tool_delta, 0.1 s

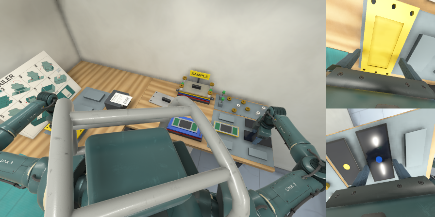R 524 780 445, 0 100 -1, -33 -1 -94, 66. L -505 755 491, 0 100 0, 31 0 95, 110. Base. Camera 1654, 2 77 63, 100 -2 0

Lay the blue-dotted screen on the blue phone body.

R497500488500500500496 B500500500
